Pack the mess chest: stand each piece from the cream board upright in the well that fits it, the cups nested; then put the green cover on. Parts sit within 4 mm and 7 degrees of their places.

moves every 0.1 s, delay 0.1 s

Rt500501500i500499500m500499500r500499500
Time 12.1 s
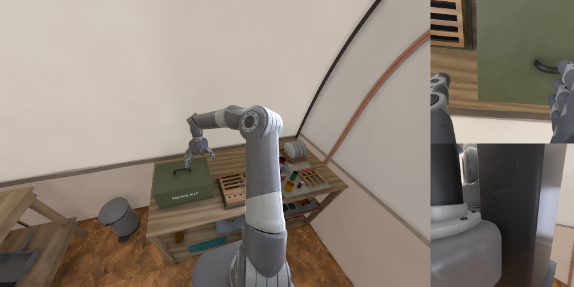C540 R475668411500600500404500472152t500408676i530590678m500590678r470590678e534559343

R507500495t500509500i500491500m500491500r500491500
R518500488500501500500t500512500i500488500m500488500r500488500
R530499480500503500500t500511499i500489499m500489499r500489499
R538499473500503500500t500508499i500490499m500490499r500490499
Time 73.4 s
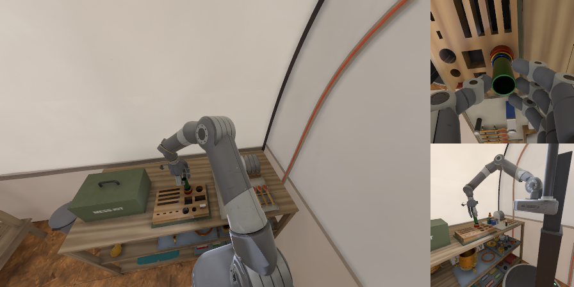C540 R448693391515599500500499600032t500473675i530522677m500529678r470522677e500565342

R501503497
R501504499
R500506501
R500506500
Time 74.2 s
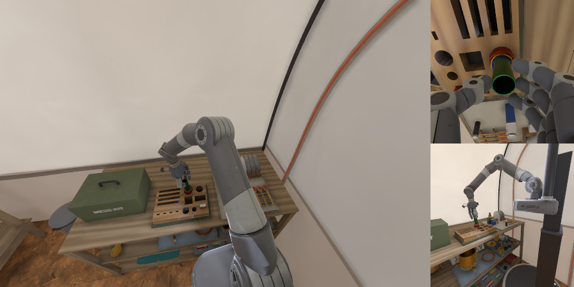C540 R449697390514599503499497600032t500473675i530522677m500529678r470522677e500565342

R505504500500500506500
R504504500500500506500
R503504500500500504500
R502505500500500502500
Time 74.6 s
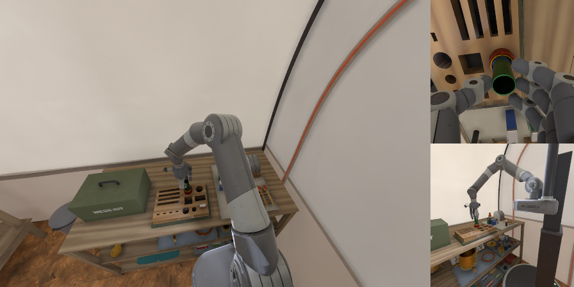C540 R451698390507600503500497600032t500473675i530522677m500529678r470522677e506564343

R500506500
R500506500500500501500
R501505500
R501505499500501501500
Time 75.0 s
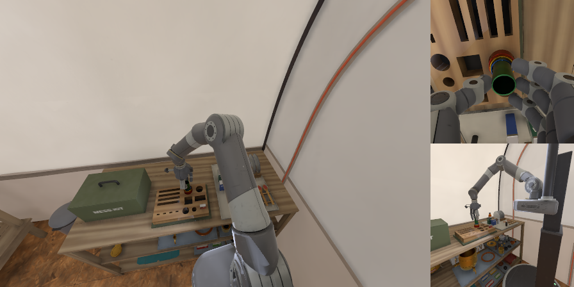C540 R451701390503600503500497600032t500473675i530522677m500529678r470522677e507565344

R501505500
R501505500500500501500
R501505500
R500506500
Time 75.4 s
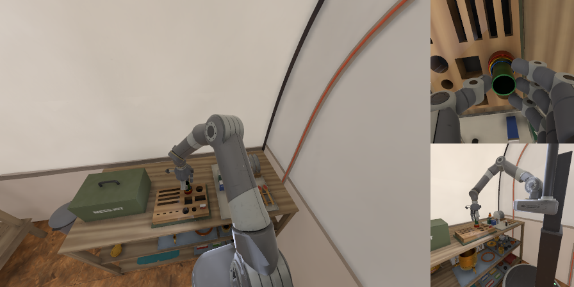C540 R452703390502600503501497600032t500473675i530522677m500529678r470522677e507566345

R500506500
R500505500
R500505500
R500505500
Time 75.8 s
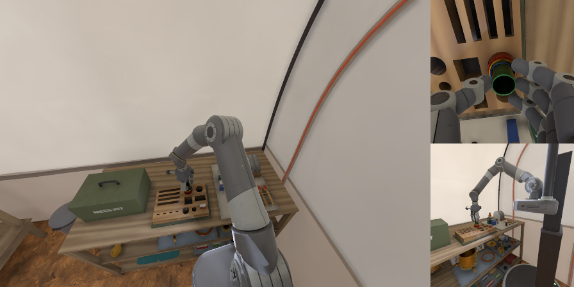C540 R452706390502600503500497600032t500473675i530522677m500529678r470522677e506567346

R500505500
R500505500
R500505500
R500506500
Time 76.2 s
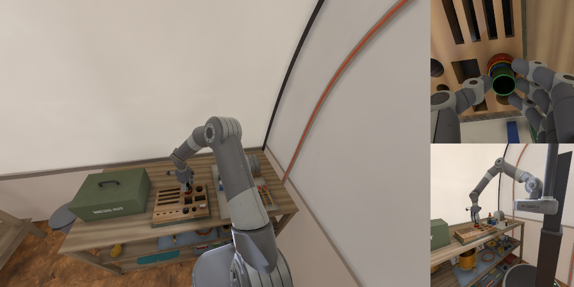C540 R452708390502600503500497600032t500473675i530522677m500529678r470522677e506569347

R500506500
R500504500
R501502500
R501500500
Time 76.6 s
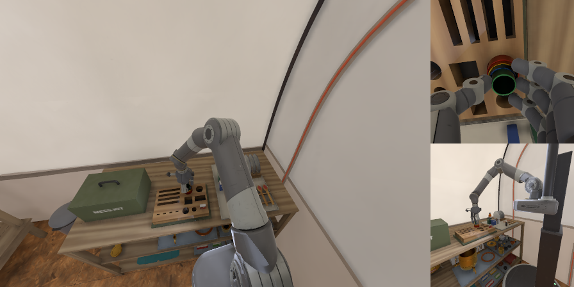C540 R452711390502600503500497600032t500473675i530522677m500529678r470522677e505570348

hold
hold
Rt500503500m500494499
Rt500501500m500499500
